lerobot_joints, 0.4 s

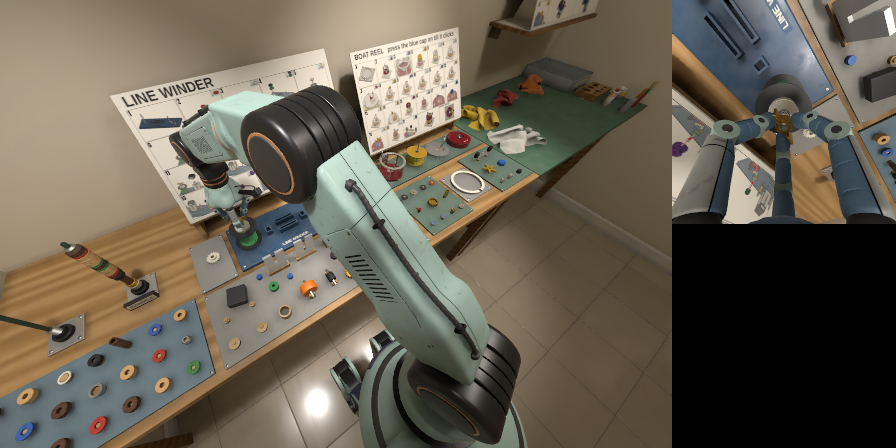R joints -19 36 74 -3 61 -94, 550 190 125, 0 0 -100, -41 91 0, 18, tips 0 -18 147, 15 9 148, -14 7 148. Torso joints 246. Base. Camera 37 171 669, 50 -32 -80, -53 -85 0
{"j1.pos": -18.7, "j2.pos": 36.2, "j3.pos": 74.1, "j4.pos": -3.2, "j5.pos": 60.9, "j6.pos": -94.0, "grip.pos": 13, "thumb_x.pos": 0.0, "thumb_y.pos": -18.4, "thumb_z.pos": 147.1, "index_x.pos": 15.2, "index_y.pos": 8.8, "index_z.pos": 147.5, "middle_x.pos": -14.3, "middle_y.pos": 6.8, "middle_z.pos": 147.8, "t1.pos": 245.8, "forward.pos": 0.0, "left.pos": 0.0, "turn_left.pos": 0.0}

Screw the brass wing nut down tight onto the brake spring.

{"j1.pos": -18.6, "j2.pos": 36.1, "j3.pos": 74.3, "j4.pos": -3.2, "j5.pos": 60.6, "j6.pos": -82.1, "grip.pos": 0, "thumb_x.pos": 0.0, "thumb_y.pos": -9.4, "thumb_z.pos": 142.7, "index_x.pos": 3.3, "index_y.pos": 1.9, "index_z.pos": 141.0, "middle_x.pos": -0.9, "middle_y.pos": 0.0, "middle_z.pos": 140.9, "t1.pos": 245.8, "forward.pos": 0.0, "left.pos": 0.0, "turn_left.pos": 0.0}
